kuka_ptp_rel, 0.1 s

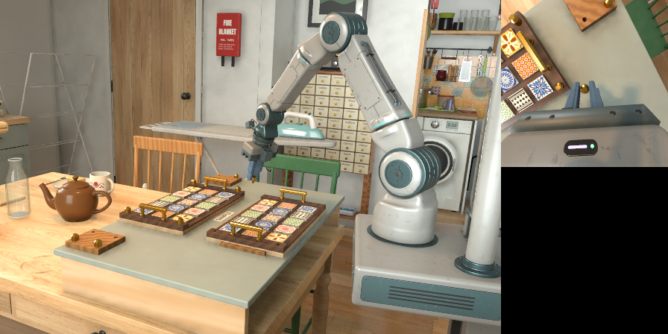R joints 31 29 -5 109 4 23 0, 506 -323 183, 25 -20 -95, -62 -79 0, 17. Torso joints 516. Base. Camera 201 1093 556, 21 -95 -23, -97 -23 4

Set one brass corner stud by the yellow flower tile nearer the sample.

PTP_REL {A1 -0.86, A2 -2.08, A3 -0.36, A4 4.19, A5 -0.18, A6 -2.09, A7 0.54}
GRIP(7.2)
